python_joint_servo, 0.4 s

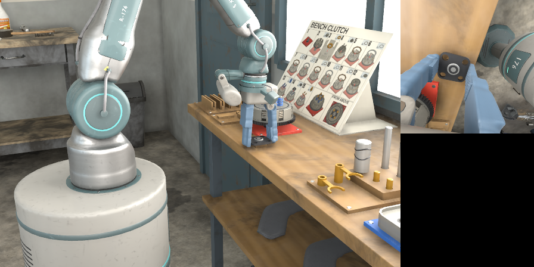R joints 7 15 129 1 41 -87, 409 -44 9, -7 2 -100, -98 20 7, 55. Torso joints 84. Base. Camera -291 -1059 437, 46 83 -31, 87 -49 -3
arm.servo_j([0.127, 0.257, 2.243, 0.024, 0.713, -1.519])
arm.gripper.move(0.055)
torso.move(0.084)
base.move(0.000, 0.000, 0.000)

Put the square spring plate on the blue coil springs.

arm.servo_j([0.120, 0.223, 2.219, 0.024, 0.772, -1.512])
arm.gripper.move(0.045)
